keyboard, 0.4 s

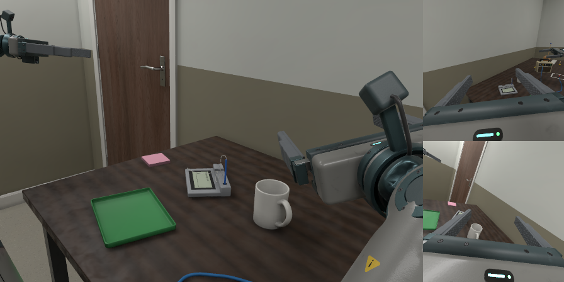R 178 133 431, 3 7 100, 96 -29 -1, 128. L -397 87 966, 100 7 -1, 0 -10 -99, 128. Camera 444, 1 34 94, 100 -4 0

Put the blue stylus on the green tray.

R> d1 r36 L> r35
